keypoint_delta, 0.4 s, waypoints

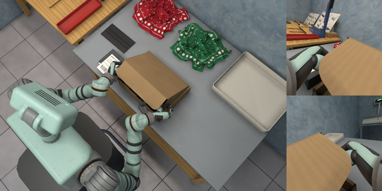R 85 1212 377, 33 51 79, 92 -1 -38, 0, tips 15 33 104, 18 44 106, 4 43 105. L -122 1211 584, 80 51 32, 36 0 -93, 0, tips 15 -33 103, 18 -44 106, 2 -43 104. Base. Camera 1367, -3 94 33, 100 3 0

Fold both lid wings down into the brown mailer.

R501504502490504501498504498t500498500i500503500m500503500 L502503502500504489498505498t500503500i499498500m500498500 B500500500
